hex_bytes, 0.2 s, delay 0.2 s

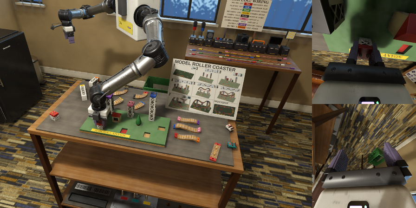R -619 574 1580, 0 100 0, -56 0 83, 94. L -237 724 817, 0 100 2, 98 1 -19, 29. Base. Camera 782, 4 58 81, 100 -6 0

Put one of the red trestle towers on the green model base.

8008008008008008000007FC80480D800800800FF7800800800
